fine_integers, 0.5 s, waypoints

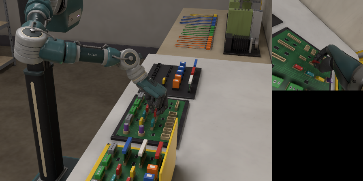R 561 -317 62, 0 0 -100, 100 1 0, 3, tips 15 37 124, 24 55 126, 6 56 125, -10 43 56, -22 42 51. Base. Camera 791 -1431 697, -24 87 -44, 96 26 0
56083,-31681,6172,-22105,-22322,-38,328,1458,3717,12413,2431,5473,12580,579,5617,12508,-996,4331,5573,-2195,4183,5112,0,0,0

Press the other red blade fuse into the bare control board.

56148,-31611,5826,-22628,-21661,-609,0,1809,6112,11482,2088,4116,12014,540,4629,12020,-1006,4356,5547,-2159,4187,5128,-33,-21,0
